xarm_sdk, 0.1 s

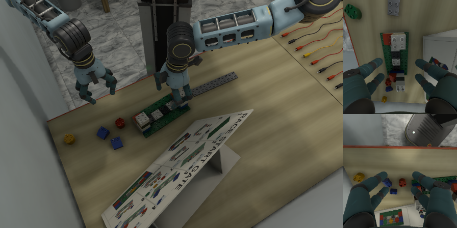R 354 -182 109, 9 10 -99, -55 83 3, 50, tips 19 -33 131, 19 33 131, -19 32 130, -19 -33 131. L 357 44 118, 6 -10 -99, 80 60 -1, 63, tips 20 37 122, 19 -42 128, -19 -41 127, -19 41 127. Base. Camera 795 61 792, -48 -2 -88, -4 100 0
right.set_servo_cartesian([353.7, -182.4, 109.1, 178.3, 7.6, -146.6])
right.set_gripper_position(378)
right.move_thumb(18.8, -32.8, 130.9)
right.move_index(18.6, 33.1, 130.9)
right.move_middle(-18.6, 32.0, 130.4)
right.move_ring(-18.6, -32.5, 130.6)
left.set_servo_cartesian([357.3, 44.0, 117.9, -179.4, 6.6, 126.7])
left.set_gripper_position(478)
left.move_thumb(19.6, 36.9, 122.3)
left.move_index(18.6, -42.1, 128.0)
left.move_middle(-18.6, -41.5, 127.3)
left.move_ring(-18.6, 41.5, 127.2)
base.move(0.0, 0.0, 0.0)

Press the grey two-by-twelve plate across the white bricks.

right.set_servo_cartesian([353.8, -182.7, 109.1, 178.3, 7.6, -146.6])
right.set_gripper_position(379)
right.move_thumb(18.8, -33.1, 130.8)
right.move_middle(-18.6, 32.2, 130.5)
right.move_ring(-18.6, -32.7, 130.5)
left.set_servo_cartesian([309.2, 101.3, 97.6, -179.5, 4.0, 124.1])
left.set_gripper_position(303)
left.move_thumb(18.3, 27.4, 111.8)
left.move_index(18.6, -28.1, 112.0)
left.move_middle(-18.6, -28.3, 112.6)
left.move_ring(-18.6, 28.3, 112.6)
base.move(0.1, 0.1, 0.0)
